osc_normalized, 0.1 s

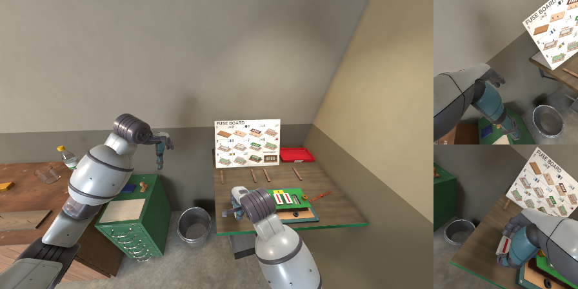R 495 -60 45, -2 0 -100, 99 14 -2, 54, tips 22 22 153, 34 96 155, 9 97 155. L 649 298 210, 0 0 -100, -100 0 0, 119, tips 21 13 152, 30 -130 154, 6 -130 154. Base. Camera 140 7 683, 79 6 -61, 8 -100 0

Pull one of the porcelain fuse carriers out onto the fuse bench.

[0.000, 0.000, 0.000, 0.000, 0.000, 0.000, -0.11, 0.002, -0.027, 0.001, 0.000, 0.020, 0.000, 0.000, 0.014, 0.000, 0.000, 0.000, 0.000, 0.000, 0.000, 0.000, -1.00, 0.000, 0.000, 0.000, 0.000, 0.000, 0.000, 0.000, 0.000, 0.000, 0.000, 0.000, 0.000]
